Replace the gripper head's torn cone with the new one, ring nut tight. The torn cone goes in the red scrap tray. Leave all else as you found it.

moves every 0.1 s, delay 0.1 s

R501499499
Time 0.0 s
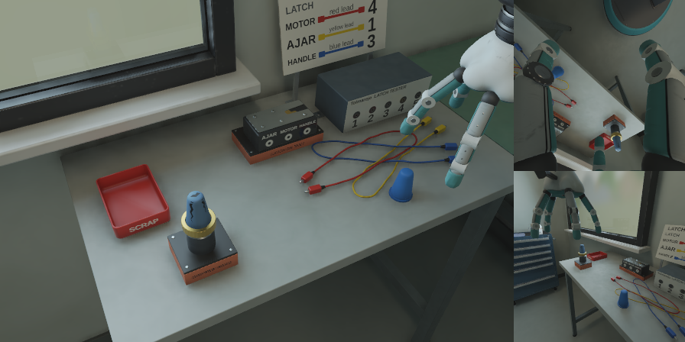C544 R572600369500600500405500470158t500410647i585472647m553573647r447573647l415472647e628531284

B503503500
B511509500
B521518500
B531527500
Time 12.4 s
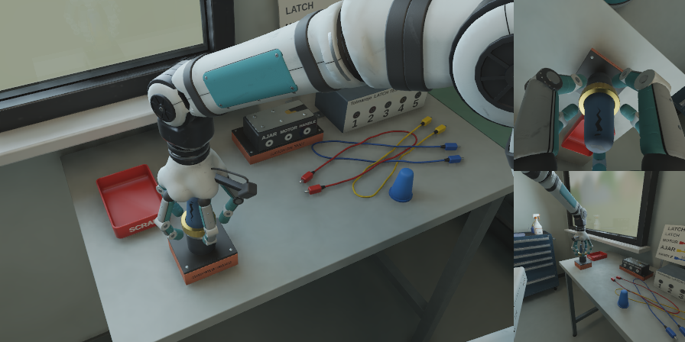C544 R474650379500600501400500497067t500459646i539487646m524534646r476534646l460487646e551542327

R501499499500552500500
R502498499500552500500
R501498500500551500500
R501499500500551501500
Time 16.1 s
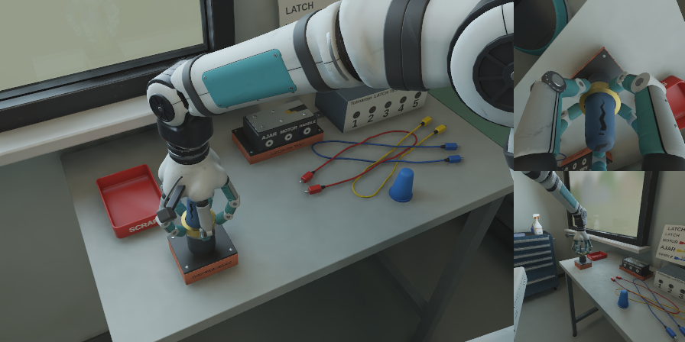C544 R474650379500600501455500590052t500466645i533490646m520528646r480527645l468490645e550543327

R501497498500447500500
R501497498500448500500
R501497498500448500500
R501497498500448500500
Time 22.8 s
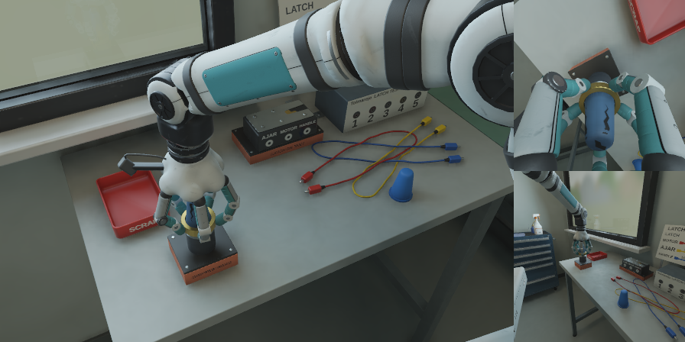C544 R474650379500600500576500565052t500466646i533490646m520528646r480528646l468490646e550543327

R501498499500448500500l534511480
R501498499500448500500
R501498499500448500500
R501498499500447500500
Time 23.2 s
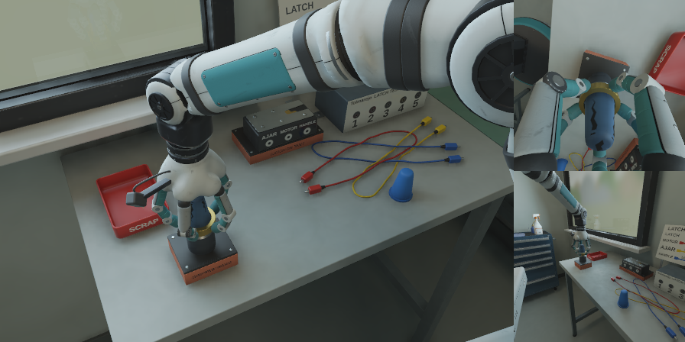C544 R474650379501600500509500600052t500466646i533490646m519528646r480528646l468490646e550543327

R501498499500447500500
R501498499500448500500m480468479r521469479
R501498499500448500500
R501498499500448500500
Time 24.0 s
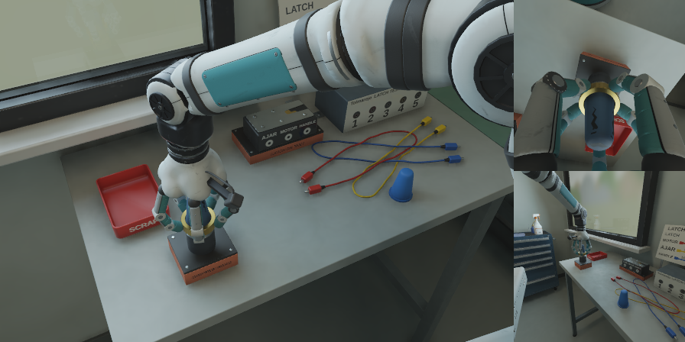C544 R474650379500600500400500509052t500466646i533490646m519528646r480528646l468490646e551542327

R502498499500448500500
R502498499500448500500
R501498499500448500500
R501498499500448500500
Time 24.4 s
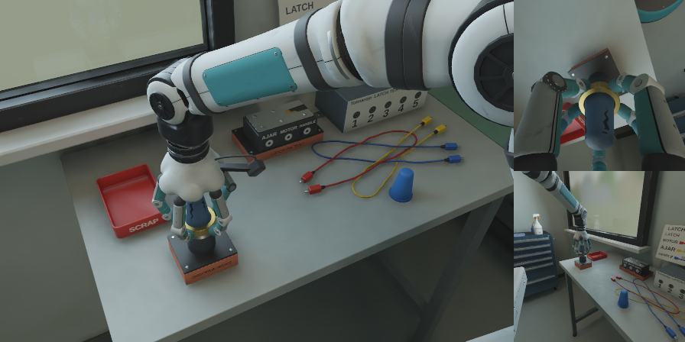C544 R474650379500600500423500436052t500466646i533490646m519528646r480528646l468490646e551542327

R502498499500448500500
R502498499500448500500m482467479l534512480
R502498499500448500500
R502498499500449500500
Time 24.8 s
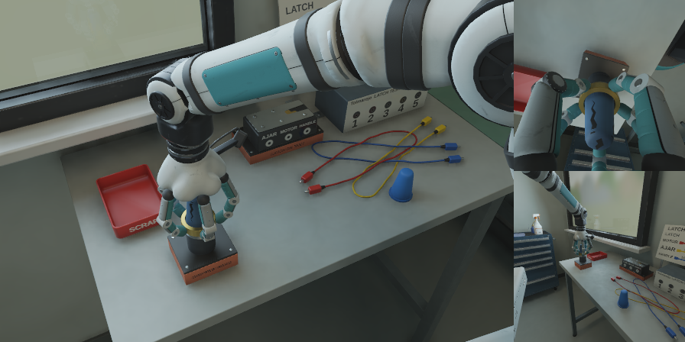C544 R474650379500600500490500400052t500466646i533490646m520528646r480528646l468490646e551542327

R502498499500465500500
R502498499500486500500
hold
hold
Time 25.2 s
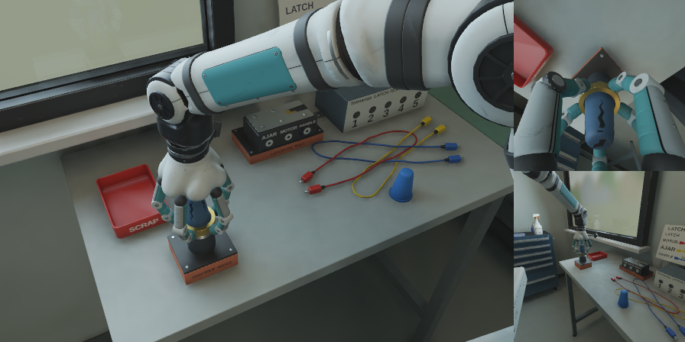C544 R474650379500600500531500405052t500466646i533489646m520527646r481528646l468490646e551542327

Rt500517493i476508489m488479490r513480490l522507490
Rt500503499i495501499m498496499r502496499l504501499
R502498499500502500500t500499500i501500500m500501500r500501500l499500500
hold
R502499499500502500500m500500499r500500499
R501499499500503500500t500500499i500500499m501500500r500500499l500500499
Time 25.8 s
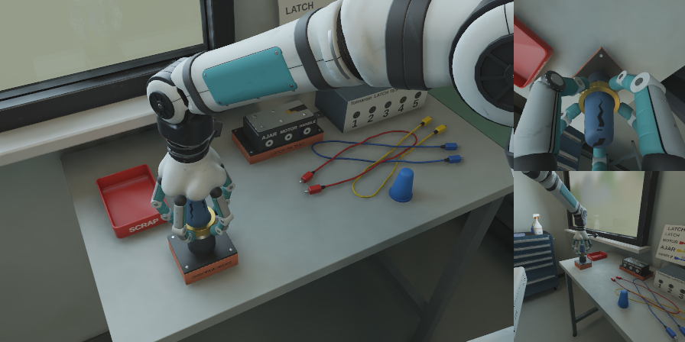C544 R474649379500600500530500405056t500463647i535488647m521529646r480529646l465489646e551542327

R501499499500506500500t500497500i503499500m502503500r498503500l497499500
R501499500500512500500t500495500i506499500m503505500r496504500l495498500
R502498500500528501500t500495500i505499500r496504501
R502498500500543501500t500498500m501502500
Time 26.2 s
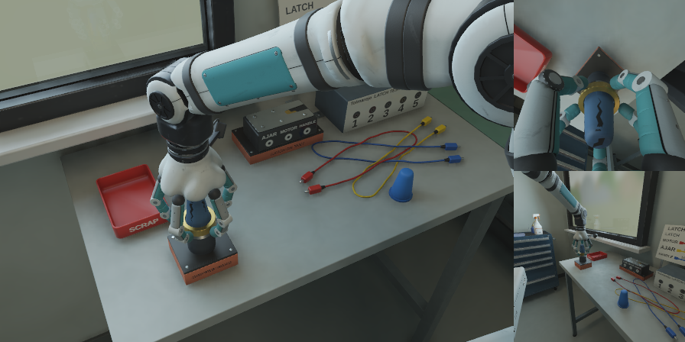C544 R474650379500600500520500402062t500461646i537488647m523531646r478532646l463489646e551542327

R501499499500550500500i501500500
R501499499500551500500
R501499499500551500500i499500500
R501499500500551500500
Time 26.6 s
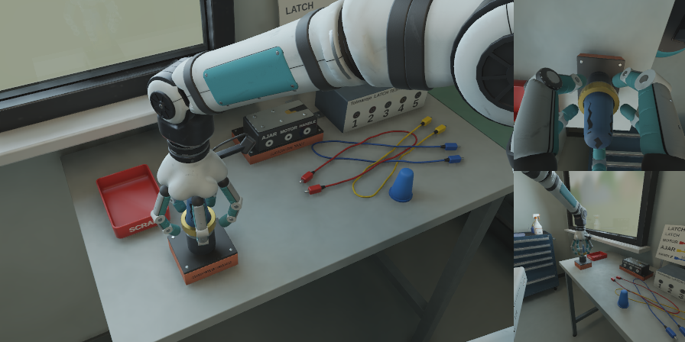C544 R474649379500600500452500412067t500458646i540487647m524533646r475534647l460488646e551542327

R501499500500551500500
R501499499500552500500
R501498499500552500500
R501499499500551500500
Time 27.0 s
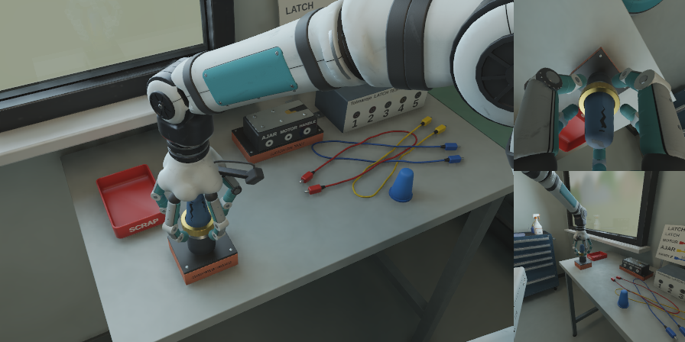C544 R474649379500600500405500470067t500459646i539487647m524533646r475534647l460487646e551542327

R501499500500551500500
R502499500500551500500
R502498500500551500500
R502498499500552500500
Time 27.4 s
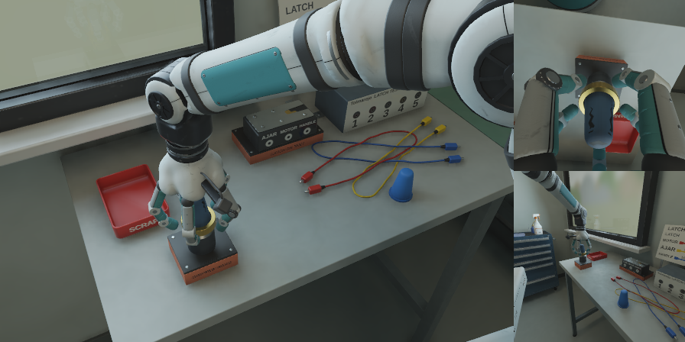C544 R474649379501600500411500545067t500459646i539487647m524533646r475534647l460487646e550543327

R501499499500552500500
R501499499500551501500
R501499499500551501500
R502499499500551500500
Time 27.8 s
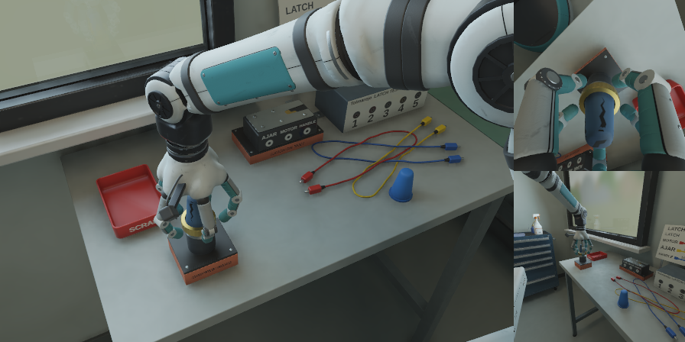C544 R474649379500600500468500595067t500459646i539487647m524533646r475534647l460487646e550543327

R501499500500551500500
R501498500500551500500
R501498499500552500500
R502499499500552500500
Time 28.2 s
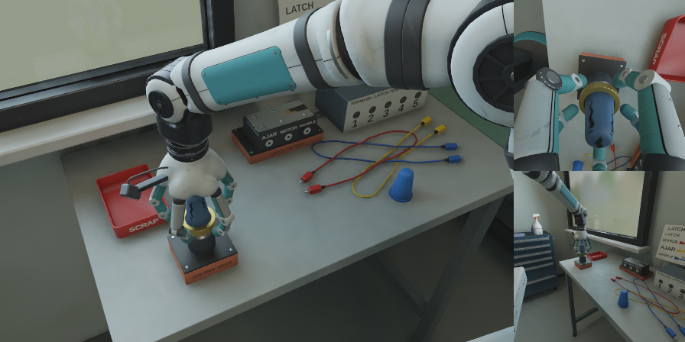C544 R474649379500600500543500590067t500459646i539487647m524533646r475534647l460487646e550543327

R501499499500551500500
R501499500500551500500
R501499499501550500500
R502499499501534500500
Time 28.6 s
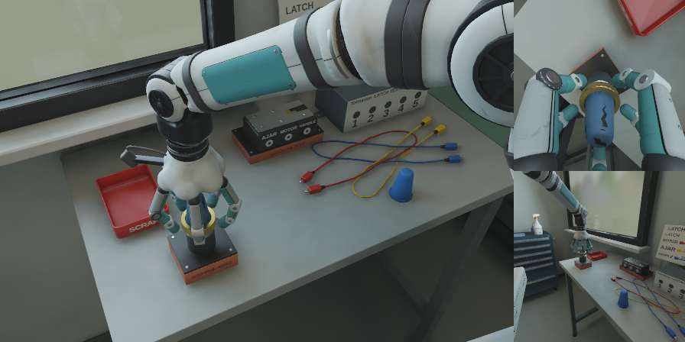C544 R474649379500600499594500535067t500459646i539487647m524533646r475534647l460487646e550543327

R502498499500513500500
hold
R501499500500500500500
hold
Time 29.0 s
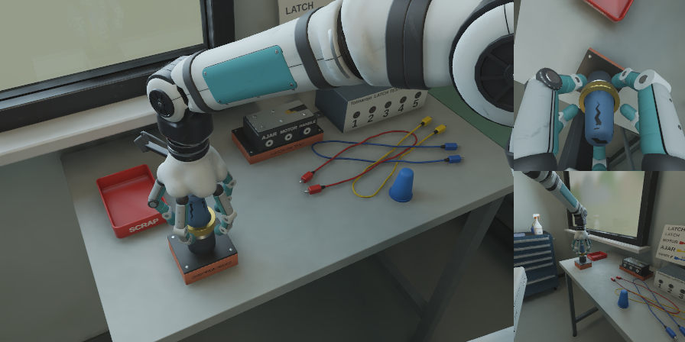C544 R474649379500600499600500505067t500459646i539487647m524533646r475534647l460487646e551542327

R501499499i499500500r501499500
Rt500504500i496501500m498497500r503496500l503501500
R501499499500499500500t500507500i493503500m496494500r505494500l507502500
Rt500510500i495502500m494492500r503496500l510503500
R501499499500498501500t500504500i495502500m498497500r503496500l504501500
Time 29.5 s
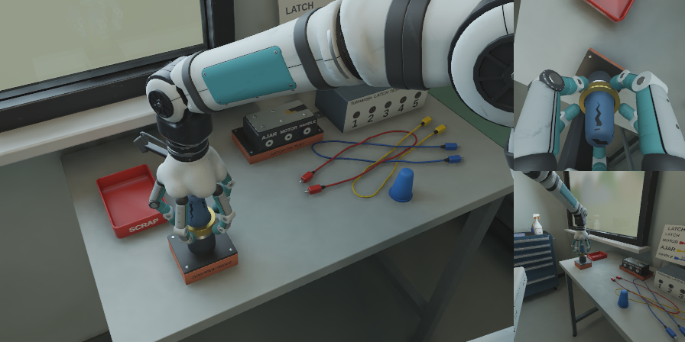C544 R474649379501600499600499505057t500463646i535489647m522530646r479530647l464489646e550543327

R502499499500497501500t500501500i499500500m500499500r500499500l500499500
R502499499500495500500t500509497i486504495m493489495r508489495l511503496
R501499499500480500500t500520491i473508487m484477487r516478487l525509488
R501499499500461500500t500529485i462512477m478469478r523469478l536513479
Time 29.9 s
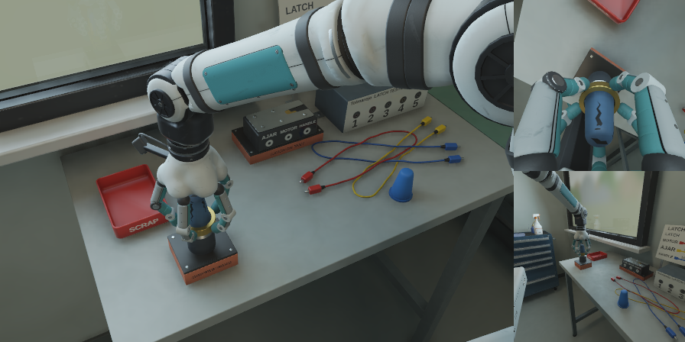C544 R474649379500600499599500514054t500465647i534489647m520529646r480528646l467489646e551542327

R501498499500451500500r522470479
R501498499500448500500t500527486m479469479l534511480
R501498500500448500500l534510480
R501498499500448500500i464510479
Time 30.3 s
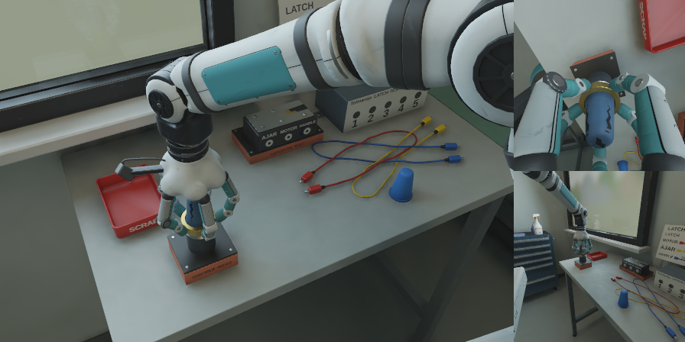C544 R474649379500600500565500576052t500466646i533490646m520528646r481528646l468490646e551543327

R501498499500448500500
R501497499500448500500
R501497499500448500500
R501498499500447500500
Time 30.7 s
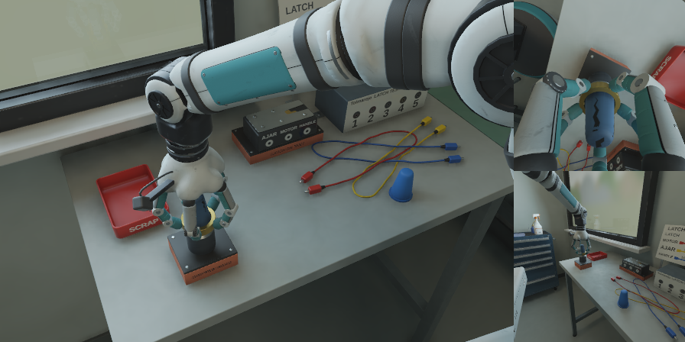C544 R474649379501600500493500600052t500466646i533490646m519528646r481528646l468490646e550543327

R501497499500447500500
R501497499500448500500
R501497499500448500500m480468480
R501497499500448500500
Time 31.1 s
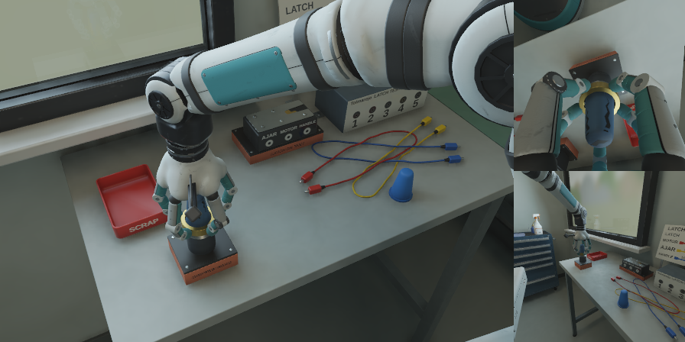C544 R474649379501600500424500565052t500466646i533490646m519528646r481528646l468490646e551542327

R501497499500448500500
R501497499500448500500
R502497499500448500500
R502497499500448500500i464511479r520469480
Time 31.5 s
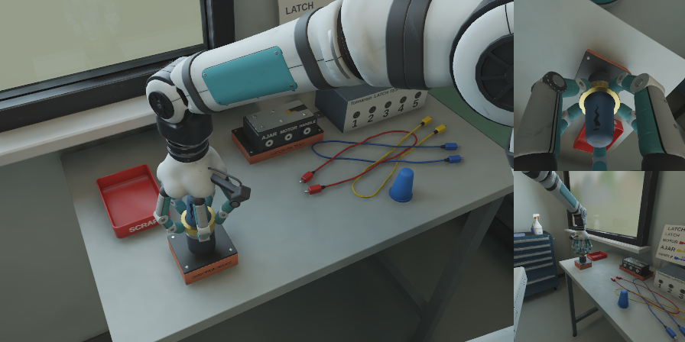C544 R474649379500600501400500493052t500466646i533490646m520528646r481528646l468490646e551542327

R502497499500448500500
R502497499500448500500
R502497499500448500500
R502497499500448500500
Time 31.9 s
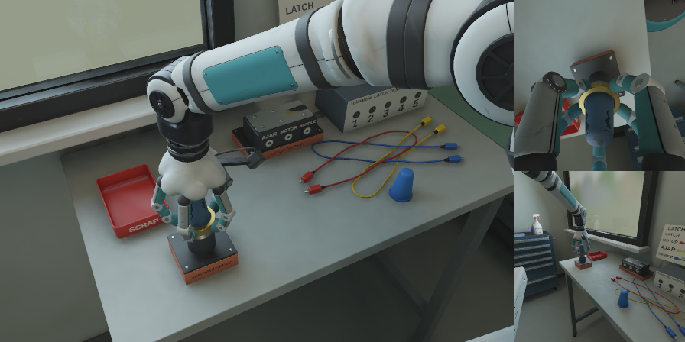C544 R474649379500600500434500425052t500466646i533490646m519528646r480528646l468490646e551542327

R501497499500448500500m481468479
R501498499500448500500
R501499499500448500500
R502499500500461500500
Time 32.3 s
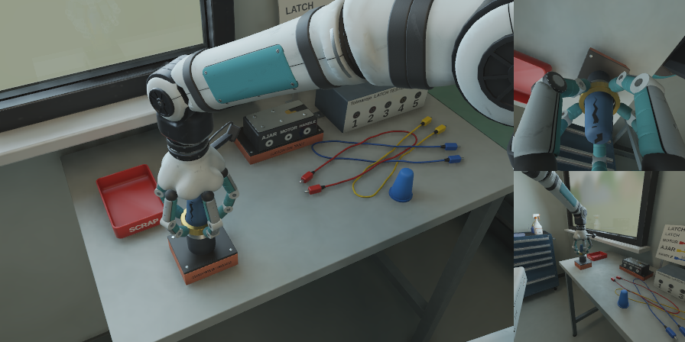C544 R474649379500600500506500400052t500466646i533490646m520528646r481528646l468490646e551542327

R502499500500482500500
hold
hold
R501487499
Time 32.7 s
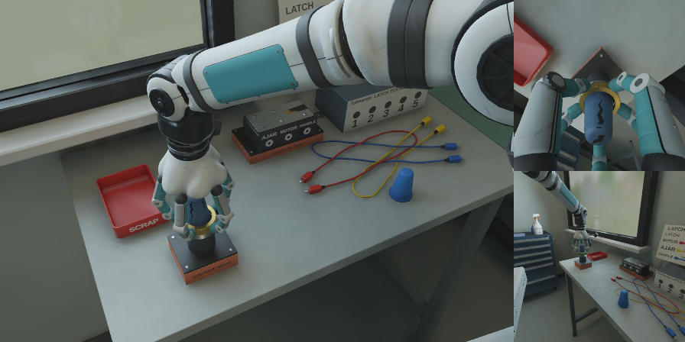C544 R474649379500600500532500405052t500466646i533490646m520528646r481528646l468490646e551542327

R501474499
R501461499
R503454500
R510453505
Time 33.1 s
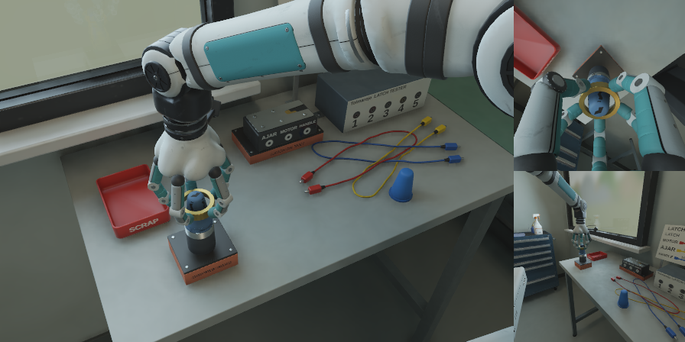C544 R474637379500600500531500405052t500466646i533490646m520528646r481528646l468490646e554540325

R521459510
R534473516
R543487522
R546499524
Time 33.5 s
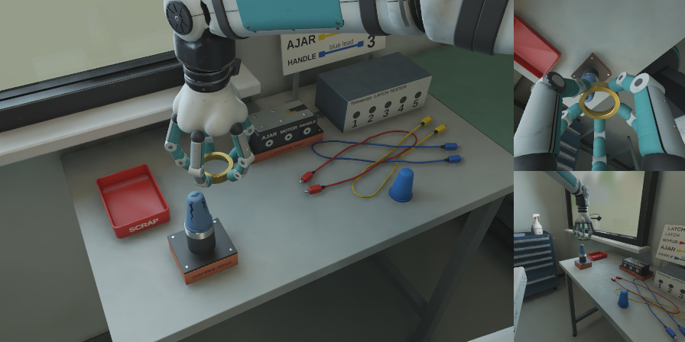C544 R485622384500600500531500405052t500466646i533490646m520528646r481528646l468490646e562537322

R545508523
R538522519
R530535514
R520545509
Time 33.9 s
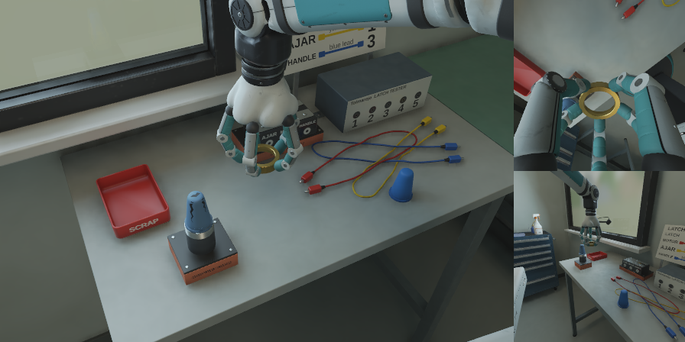C544 R502629393500600499531499405052t500466646i533490646m520528646r481528646l468490646e569535322

R512549505
R506551502
R503550500
R502548499
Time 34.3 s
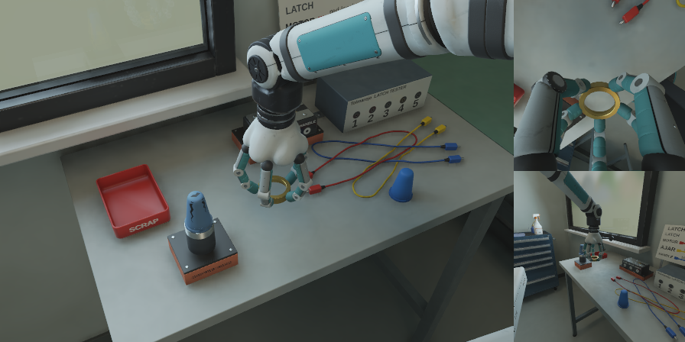C544 R507651396500600499531499405052t500466646i533490646m520528646r481528646l468490646e565537328

R501544499
R501535499
R501525499
R501516499
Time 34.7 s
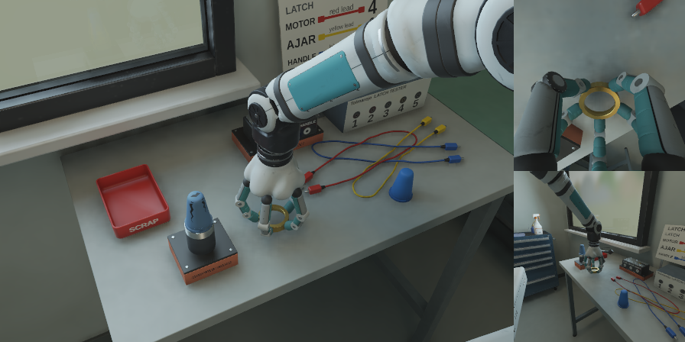C544 R507669396500600499531499405052t500466646i533490646m520528646r481528646l468490646e559542335

R501510499
R501504499
hold
hold
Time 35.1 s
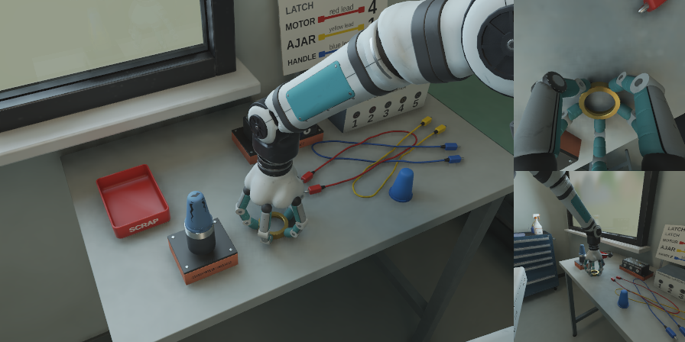C544 R507673396500600500531500405052t500466646i533490646m520528646r481528646l468490646e557544337

Rt500514494i480506492m490482492r511483492l519505492
R501499499t500501500i499500500m500499500r500499500l501500500
Rt500499500i501500500m500501500r500501500l499500500
R502498500
Rt500500499m500500499r500500499
R501496499i500500499l500500499
R501487499t500496500i504499500m503503500r497503500l496499500
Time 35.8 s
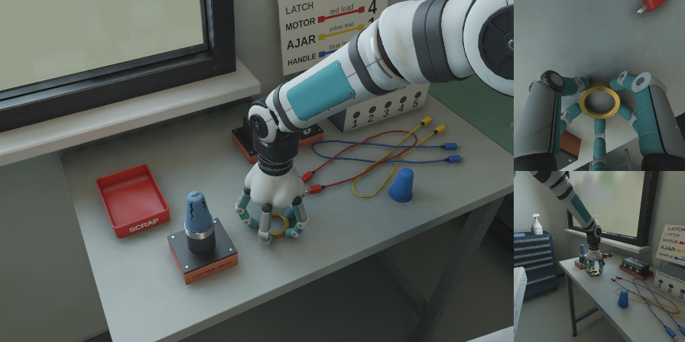C544 R507673396500600500531500405057t500463646i535489647m521530646r479530646l466490646e558543337

R501476499t500492500i508497499m505506500r494507500l492497500
R501464500i507497500
R501456500t500496500i504498500r497503500
R501451499m501501501
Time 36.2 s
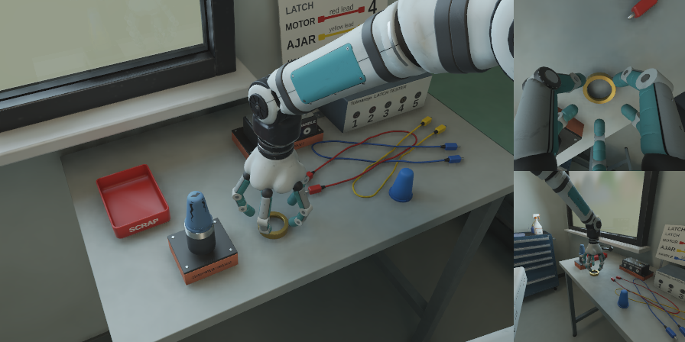C544 R507661396500600500531500405071t500456646i542486646m526535646r474536646l459487646e561540333

R500450499r500500501l500500501
R496450497
R491451494
R483455490
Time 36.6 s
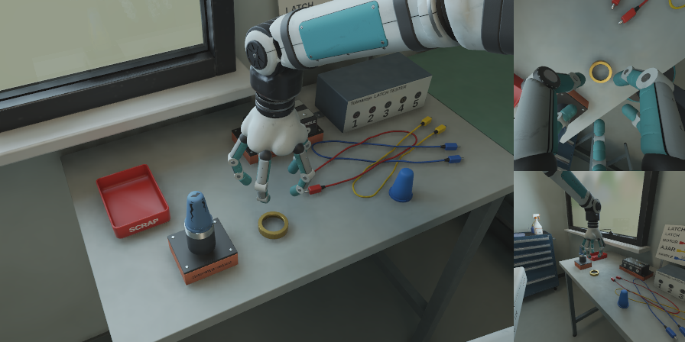C544 R505639395500600500531500405073t500456646i542486646m526536647r474536647l458487647e567536326

R474462485
R465476480
R460488478
R458496477
